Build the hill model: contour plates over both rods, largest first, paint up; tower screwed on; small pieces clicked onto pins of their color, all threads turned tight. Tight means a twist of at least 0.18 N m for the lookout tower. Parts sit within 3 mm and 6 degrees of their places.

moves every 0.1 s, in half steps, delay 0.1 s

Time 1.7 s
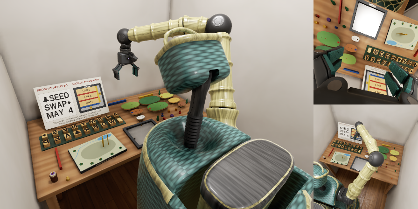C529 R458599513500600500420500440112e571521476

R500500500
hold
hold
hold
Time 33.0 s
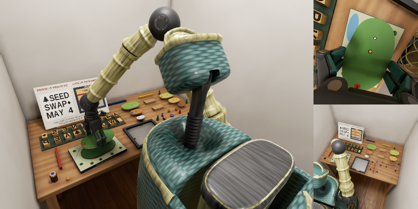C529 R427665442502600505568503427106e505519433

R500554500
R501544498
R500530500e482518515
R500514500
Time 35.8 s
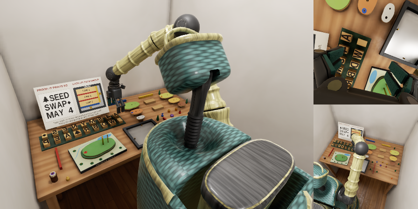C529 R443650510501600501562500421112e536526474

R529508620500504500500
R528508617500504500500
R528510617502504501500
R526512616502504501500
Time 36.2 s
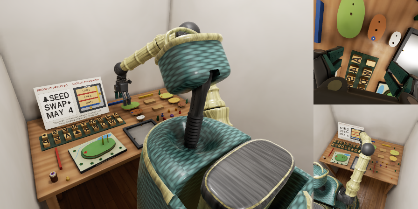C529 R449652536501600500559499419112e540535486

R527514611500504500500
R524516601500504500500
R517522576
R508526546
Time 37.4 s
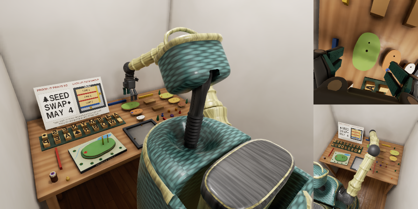C529 R456660564500600500557500418112e540548497

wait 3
R501500498
hold
R501498498
hold
hold
R498526496500498500494
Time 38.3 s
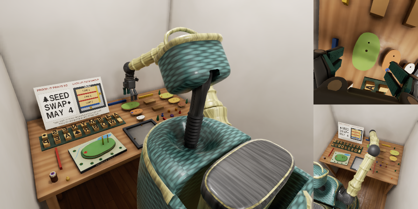C529 R456660564500600500557500418112e541548497

R496554495
R498568496500498500500
R498564499
R499550497
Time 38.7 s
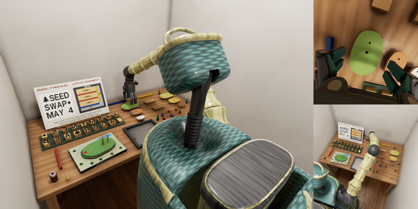C529 R455669563500600500558500418106e538552499

R498532499
R500516500
hold
hold
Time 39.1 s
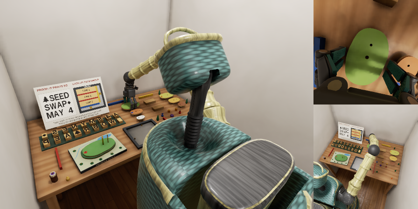C529 R456677563500600500558500418106e536556501

R499498497500500500474
hold
hold
hold
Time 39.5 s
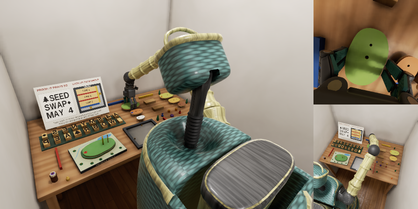C529 R455677563500600500558500418094e536555501

R500496500
R500482500
R500468500
R498458499
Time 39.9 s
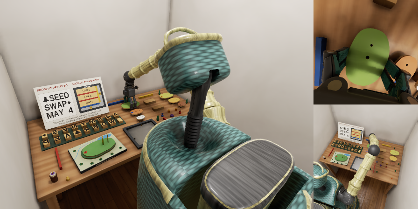C529 R456674563500600500558500418093e537554500

R498460499e513486493
R500474500
hold
hold
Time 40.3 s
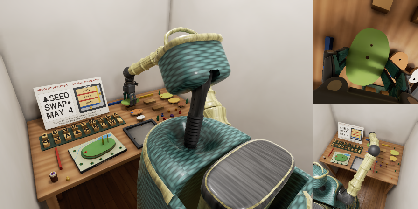C529 R455668563500600500558500418093e539552499

hold
R494492467
R486484432
R477474402501498498500
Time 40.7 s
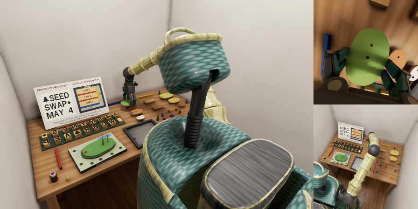C529 R454667556500600500558500418093e539548496

R473470386500496500500
R473470381
R475470378498498499500
R473472377498496499500
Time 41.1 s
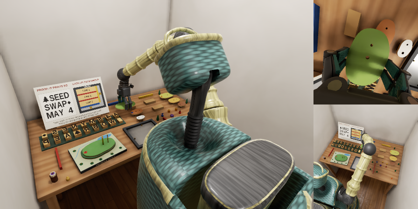C529 R448661531500600501559501420093e536535484

R473478377
R473482377498498499500
R473482377498496499500
R471482376
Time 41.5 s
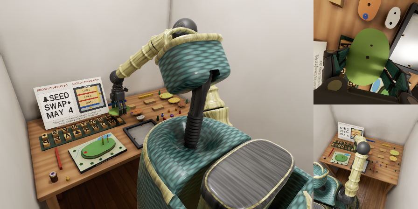C529 R443657504500600501561501421093e532525471

R472484374497496501500
R472488374
R473490377498498499500
R471492376498496499500
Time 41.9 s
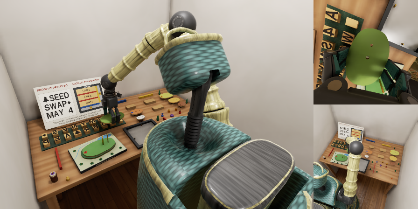C529 R437654477500600501563500422093e526519457

R470496375
R472498379
R477500390499498502500
R481510416
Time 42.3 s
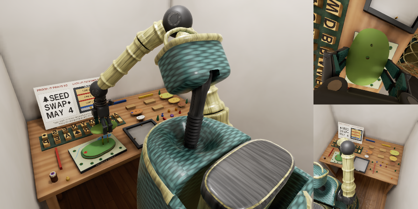C529 R431654452500600501564501423093e520515442

R487520446
R493520475
R498514492
R499508497
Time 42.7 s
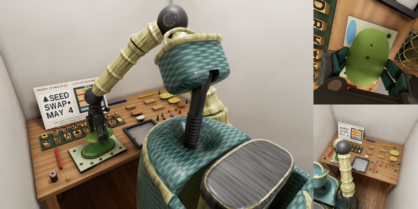C529 R430658445500600500565500424093e515515439

hold
hold
R500500500
hold
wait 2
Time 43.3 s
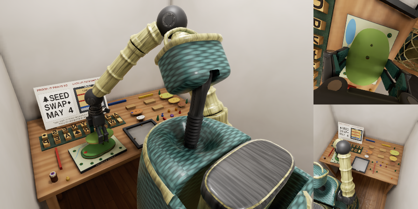C529 R430659444500600500565500424093e515516440

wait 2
R500500500
R499502502
R499504502500498500500
R500508500
R500508500
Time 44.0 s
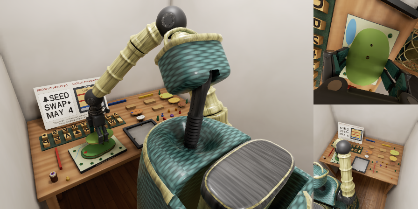C529 R430660445500600500565500424093e514516440

R500506500
R500506500
R500506500
R500504500
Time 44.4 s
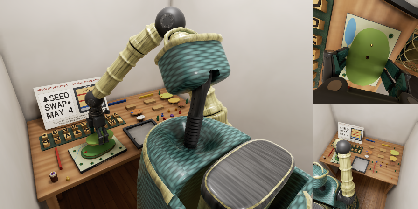C529 R430661445500600500565500424094e513517440

R500502500
hold
hold
R500518500
R501536498
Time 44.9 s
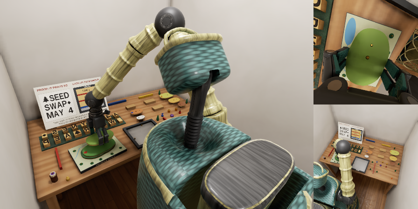C529 R430662445500600500565500424093e512518440

R500548500
R500548500
R501538498500500500500
R501526498
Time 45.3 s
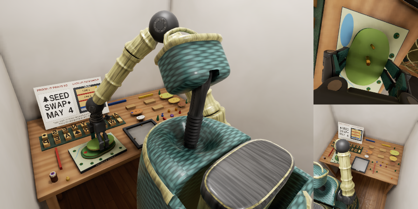C529 R430671445500600500565500424093e507521441

R500512500
hold
hold
R500500500500500500513
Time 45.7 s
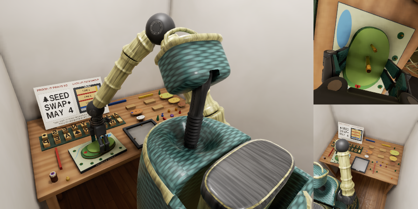C529 R430675445500600500565500424093e505523441

hold
hold
hold
R500494500
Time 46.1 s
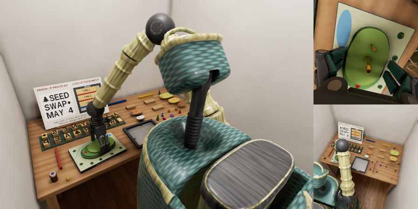C529 R430675445500600500565500424107e505523441

R500468500
R502436504
R512412520
R525406542500500500506
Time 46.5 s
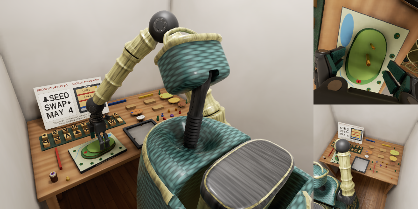C529 R430665445500600500565500424107e514517441

R542430572
R555460593498502499500
R561480603
R564486607501502498500
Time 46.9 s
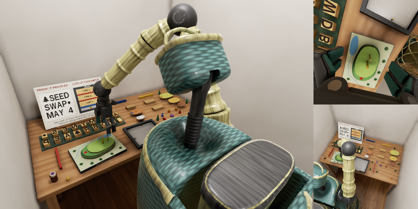C529 R440652462500600499565500424112e531514451

R564488607501502498500
R564490607501502498500
R563492609
R564490607503502499500
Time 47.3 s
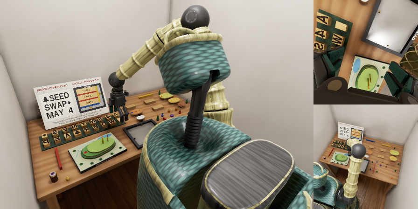C529 R454649485500600499564500423112e545515462

R564492607503504499500
R562494606
R564498607501502498500
R564502607501502498500
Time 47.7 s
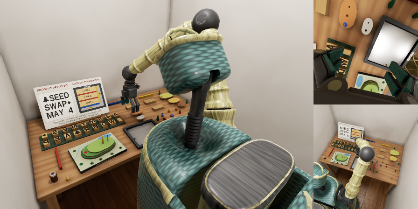C529 R467647508500600500562500422112e558519471

R564502607e551528545
R563502609501504498500
R563502609
R561502608503502499500
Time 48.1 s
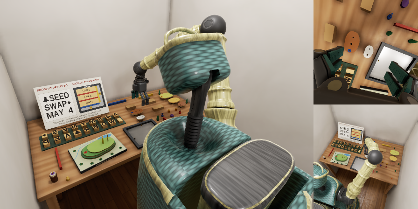C529 R481647532500600499561499421112e569526481

R564502607503502499500
R564502607
R563506609502502501500
R563510609503504499500
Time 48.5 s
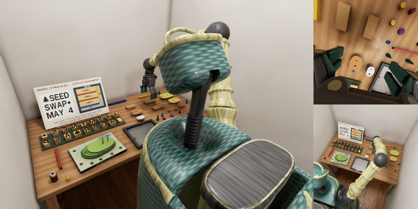C529 R495648555500600499560499420112e577533489

R562512606
R560514605501502498500e522550542
R561514608
R563516609502502501500
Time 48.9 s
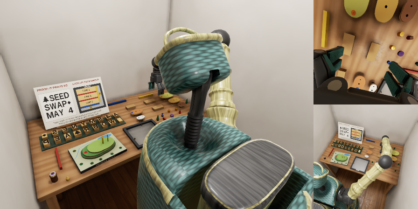C529 R509650579500600499558499419112e582544498

R562514606503502499500
R561512603503502499500
R558512601503502499500
R554518592
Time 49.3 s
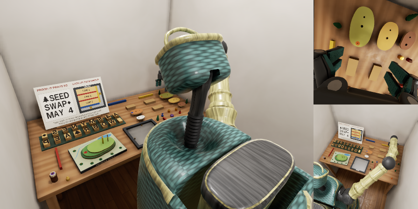C529 R523653602500600499557499418112e583557507

R539524570
R523526545
R510520519
R500512504
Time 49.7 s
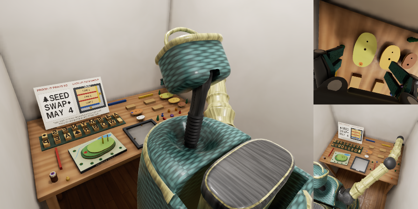C529 R531659615500600499557499418112e581565512

R498506499
hold
R498500499
hold
